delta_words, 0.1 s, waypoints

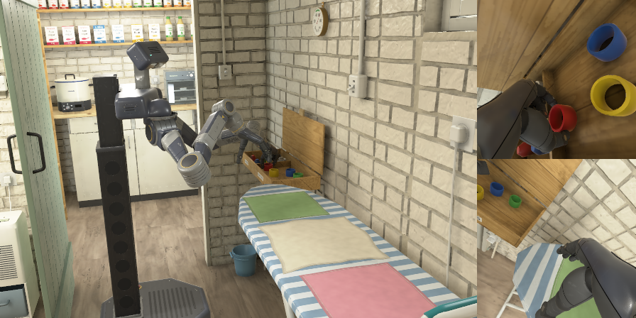R 42 474 1718, 0 100 0, 97 0 23, 96, tips 15 -12 123, 21 106 124, 4 106 125, -13 107 122, -28 104 102. L 126 625 2158, -16 94 30, -88 0 -47, 26, tips 15 -19 124, 15 -75 125, 6 -44 69, -10 -40 62, -21 -40 56. Base. Camera 651, -1 26 96, 100 3 0

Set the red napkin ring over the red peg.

R right 0 tipaway 0 L right 0 cw 1 close 15t500488498i501512498m500500498r500500498l500500498 B501501500
